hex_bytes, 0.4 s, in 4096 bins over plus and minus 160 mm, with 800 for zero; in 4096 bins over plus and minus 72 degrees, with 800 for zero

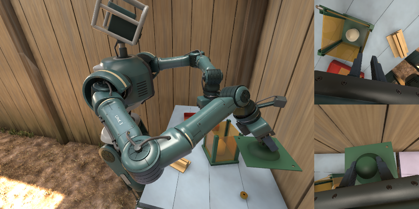R 337 348 380, 63 78 -4, -8 1 -100, 45. L 218 398 595, 1 100 -1, -99 1 -16, 22. Base. Camera 614, -3 45 89, 100 6 0

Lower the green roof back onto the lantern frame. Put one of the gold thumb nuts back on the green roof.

7D77AA7DA80A7FF7F5AE255C9C58018007FA4FD9A9800800800
